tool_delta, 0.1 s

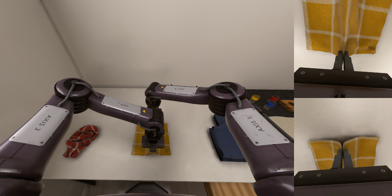R 34 636 388, 0 100 0, 100 0 -2, 5. L 30 636 212, 0 100 0, 100 0 -2, 4. Base. Head 0 46. Camera 1500, 0 72 69, 100 0 0

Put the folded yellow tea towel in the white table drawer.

R500500487499500500497 L500499486500500500501 E500501
